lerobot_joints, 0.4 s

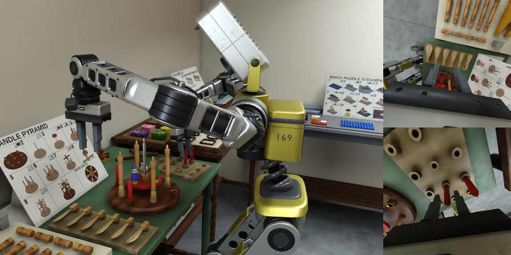R joints 96 68 -111 123 -84 77 83, 315 -249 78, -18 10 -98, -50 -87 0, 33. L joints 133 56 -118 89 -68 99 -72, 445 340 309, 0 0 -100, 98 -18 0, 36. Torso joints 354. Base. Camera -2 1178 642, 19 -94 -29, -98 -21 2
{"right_j1.pos": 96.4, "right_j2.pos": 67.7, "right_j3.pos": -111.3, "right_j4.pos": 123.4, "right_j5.pos": -84.3, "right_j6.pos": 77.1, "right_j7.pos": 83.2, "right_grip.pos": 30, "left_j1.pos": 133.1, "left_j2.pos": 56.4, "left_j3.pos": -118.3, "left_j4.pos": 89.2, "left_j5.pos": -67.7, "left_j6.pos": 99.1, "left_j7.pos": -71.9, "left_grip.pos": 32, "t1.pos": 354.1, "forward.pos": 0.0, "left.pos": 0.0, "turn_left.pos": 0.0}

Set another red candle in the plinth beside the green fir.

{"right_j1.pos": 95.3, "right_j2.pos": 67.4, "right_j3.pos": -111.8, "right_j4.pos": 123.0, "right_j5.pos": -85.5, "right_j6.pos": 75.9, "right_j7.pos": 83.2, "right_grip.pos": 30, "left_j1.pos": 133.1, "left_j2.pos": 56.4, "left_j3.pos": -118.3, "left_j4.pos": 89.2, "left_j5.pos": -67.7, "left_j6.pos": 99.1, "left_j7.pos": -71.9, "left_grip.pos": 32, "t1.pos": 354.1, "forward.pos": -0.1, "left.pos": 0.0, "turn_left.pos": 0.0}
